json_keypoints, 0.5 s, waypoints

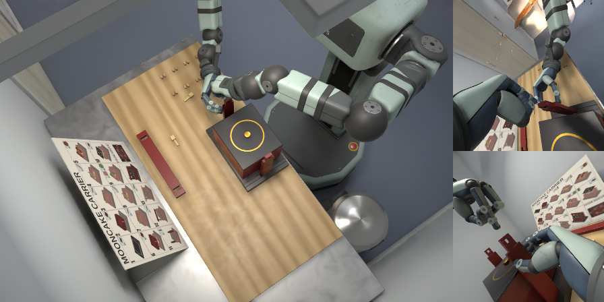R 445 -129 157, -1 100 5, 100 1 9, 27, tips 13 18 105, 17 58 106, 4 58 105, -11 55 102. L 444 -118 233, 1 0 -100, -24 97 0, 0, tips 18 -37 68, 14 -40 105, 6 -37 62, -9 -34 56. Base. Camera 806 310 1351, -21 -26 -94, -72 69 -3
{"right": {"points": [446.7, -249.3, 150.9, 421.7, -129.6, 154.3, 468.7, -129.2, 158.7], "thumb": [12.6, 17.8, 104.9], "index": [17.2, 57.8, 106.1], "middle": [3.8, 57.5, 105.2], "ring": [-10.6, 55.3, 102.3]}, "left": {"points": [442.9, -117.9, 352.9, 441.2, -107.9, 232.9, 445.9, -127.3, 232.9], "thumb": [18.0, -36.8, 67.8], "index": [14.5, -40.0, 104.6], "middle": [5.6, -36.7, 62.2], "ring": [-8.7, -33.5, 55.8]}, "base": [0.0, 0.0, 0.000]}

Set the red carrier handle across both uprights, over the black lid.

{"right": {"points": [446.3, -249.0, 150.6, 410.0, -129.4, 152.9, 479.6, -128.8, 159.3], "thumb": [12.6, 6.4, 104.8], "index": [17.2, 71.4, 105.1], "middle": [3.7, 70.5, 105.3], "ring": [-10.6, 70.5, 102.4]}, "left": {"points": [442.9, -117.9, 352.6, 441.2, -107.8, 232.6, 445.9, -127.2, 232.6], "thumb": [18.0, -36.9, 67.9], "index": [14.3, -40.7, 104.6], "middle": [5.6, -36.6, 62.1], "ring": [-8.6, -33.4, 56.0]}, "base": [-0.1, 0.1, 0.001]}
